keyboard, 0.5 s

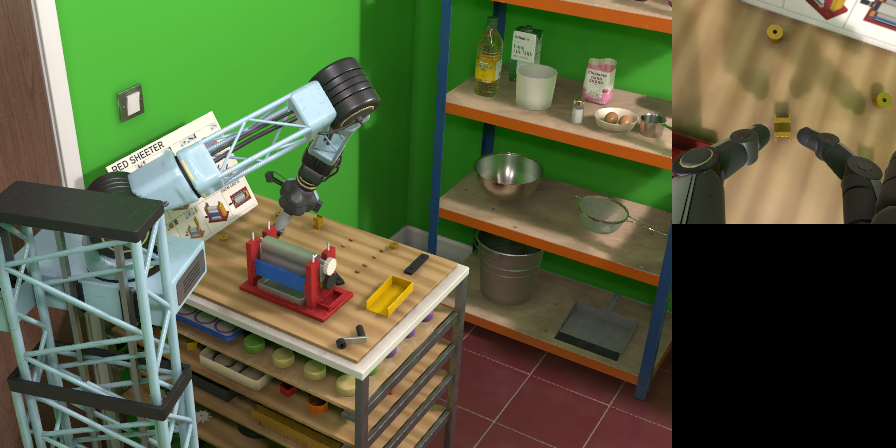R -155 1276 2125, -42 88 19, 33 -5 94, 30, tips 0 -28 176, 30 125 157, 0 25 178, -30 125 157. Base. Camera 1347, 0 51 86, 100 0 0

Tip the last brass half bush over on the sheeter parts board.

> d1 f10 w1 q1
